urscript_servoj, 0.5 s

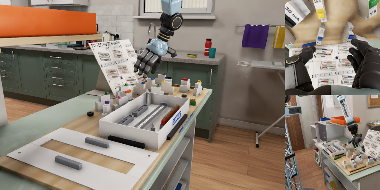R joints 45 78 -23 89 -75 -34 -21, 474 -623 127, 38 -13 -92, 56 82 11, 109, tips 0 -67 176, 30 66 178, 0 65 179, -30 65 179. Torso joints 960. Camera 584 564 352, -7 -96 -29, -100 7 2
servoj([0.7787, 1.3641, -0.4085, 1.5554, -1.3011, -0.5986, -0.3712])
rq_move(73)
set_thumb([0.000, -0.067, 0.176])
set_index([0.030, 0.066, 0.178])
set_middle([0.000, 0.065, 0.179])
set_ring([-0.030, 0.065, 0.179])
set_torso([0.960])

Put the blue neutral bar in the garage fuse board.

servoj([0.8912, 1.5339, -0.4717, 1.1426, -1.5332, -0.6757, -0.0840])
rq_move(72)
set_middle([0.000, 0.065, 0.178])
set_ring([-0.030, 0.065, 0.178])
